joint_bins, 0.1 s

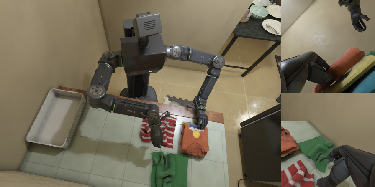R joints 106 21 -101 94 68 -68 87, 582 10 1012, 1 17 -98, 100 -7 0, 56, tips 12 5 105, 17 73 105, 4 73 105, -10 75 102, -23 75 92. L joints 48 77 -85 109 -87 -45 158, 542 292 922, 85 -31 -43, -41 14 -90, 0, tips 12 -33 105, 17 -46 106, 1 -44 107, -11 -39 102, -23 -40 92. Torso joints 672. Base. Camera 738 -148 1909, -45 10 -89, 17 99 2

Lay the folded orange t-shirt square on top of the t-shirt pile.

128 128 128 128 128 128 128 178 128 128 128 128 128 128 128 128 128 128 128 128 128 128 128 127 129 127 129 125 124 128 0 128 128 128 128 128 128 128 128 128 128 128 128 128 128 128 128 128 128 128
